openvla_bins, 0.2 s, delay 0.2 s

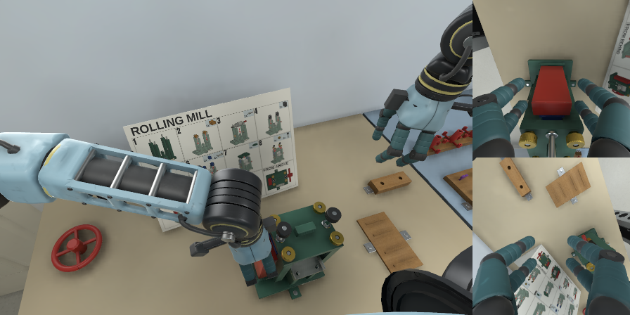R 304 -21 462, 0 62 78, -24 76 -60, 43, tips 18 -30 131, 19 30 131, -19 30 131, -19 -30 131. L 34 183 460, 17 58 80, -28 -75 60, 72, tips 19 44 131, 19 -44 131, -19 -44 131, -19 43 131. Base. Camera 1479, 0 -62 -78

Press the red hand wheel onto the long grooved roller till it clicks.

128 128 128 128 128 128 100 128 128 128 128 128 128 128 128 128 128 128 128 127 122 119 128 128 128 164 128 128 128 128 128 128 128 128 128 128 128 128 128 128 128
